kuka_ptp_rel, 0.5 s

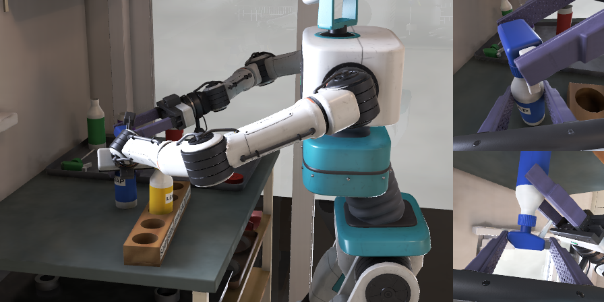R joints 66 47 -84 121 -1 -42 -102, 574 -42 197, 82 51 -24, -53 85 1, 78. L joints 72 29 -87 79 115 -32 -48, 581 -54 91, 24 -82 -53, -96 -28 0, 52. Torso joints 340. Base. Camera 167 1596 701, 9 -95 -31, -100 -9 0

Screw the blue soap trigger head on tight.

R: PTP_REL {A1 1.03, A2 0.08, A3 0.11, A4 0.57, A5 1.00, A6 -0.54, A7 -0.47}
R: GRIP(96.6)
L: PTP_REL {A1 0.02, A2 0.04, A3 -0.03, A4 0.09, A5 -0.04, A6 0.05, A7 0.06}
L: GRIP(40.0)
